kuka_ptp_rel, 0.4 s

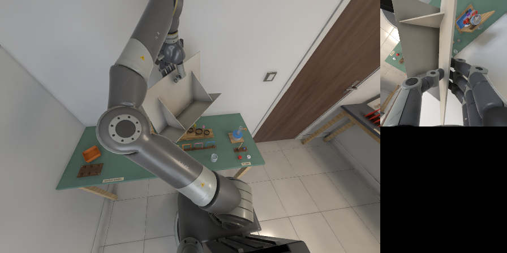R joints -67 55 -111 80 -72 -131 160, 589 139 658, 17 -1 -99, 72 68 12, 0, tips 0 -9 174, 30 11 178, 0 11 177, -30 11 177. Torso joints 916. Base. Camera 14 147 998, 61 -9 -79, -14 -99 0

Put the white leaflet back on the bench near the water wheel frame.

PTP_REL {A1 -10.28, A2 -1.56, A3 4.71, A4 -5.00, A5 0.79, A6 -4.89, A7 -2.91}
